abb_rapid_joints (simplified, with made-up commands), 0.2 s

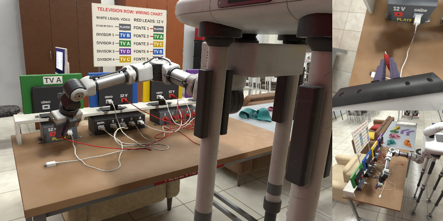R joints 2 100 -99 100 69 -73 82, 692 421 95, 46 19 -87, 37 -93 0, 12. Torso joints 634. Base. Camera -395 611 467, 82 -52 -25, -53 -85 3
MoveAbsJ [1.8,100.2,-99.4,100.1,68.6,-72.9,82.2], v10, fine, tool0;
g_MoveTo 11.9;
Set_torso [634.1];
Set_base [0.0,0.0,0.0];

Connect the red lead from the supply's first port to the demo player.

MoveAbsJ [-3.8,97.7,-102.3,86.8,67.6,-75.6,88.3], v300, fine, tool0;
g_MoveTo 0.0;
Set_torso [633.3];
Set_base [0.2,0.1,0.0];
